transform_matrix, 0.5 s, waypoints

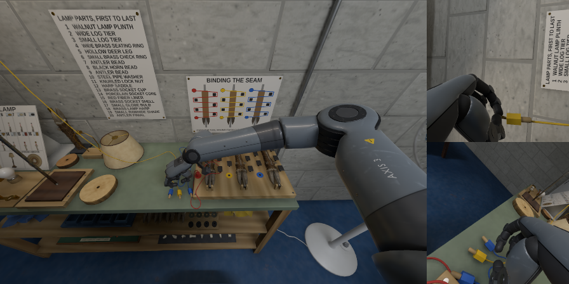R 471 138 786, 5 2 -100, -21 98 1, 4, tips 17 32 107, 25 60 109, 6 44 75, -13 40 67. L 533 561 1427, 69 59 -42, -71 45 -54, 0, tips 17 -39 108, 24 -50 109, 6 -44 69, -13 -41 61. Base. Head 0 40. Camera 135 0 1286, 77 0 -64, 0 -100 0
right matrix: -0.976 -0.214 0.049 0.471 -0.213 0.977 0.019 0.138 -0.052 0.008 -0.999 0.786; gripper: 0.004; thumb: 0.017 0.032 0.107; index: 0.025 0.060 0.109; middle: 0.006 0.044 0.075; ring: -0.013 0.040 0.067
left matrix: 0.129 -0.710 0.692 0.533 -0.673 0.450 0.587 0.561 -0.728 -0.542 -0.420 1.427; gripper: 0.000; thumb: 0.017 -0.039 0.108; index: 0.024 -0.050 0.109; middle: 0.006 -0.044 0.069; ring: -0.013 -0.041 0.061
base: 0.000 0.000 0.000
head: -0.001 0.697

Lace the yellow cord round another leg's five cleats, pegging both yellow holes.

right matrix: -0.998 -0.005 0.057 0.474 -0.005 1.000 0.005 0.143 -0.057 0.005 -0.998 0.787; middle: 0.006 0.044 0.074; ring: -0.013 0.040 0.066
left thumb: 0.018 -0.043 0.106; index: 0.024 -0.046 0.107; ring: -0.013 -0.041 0.062
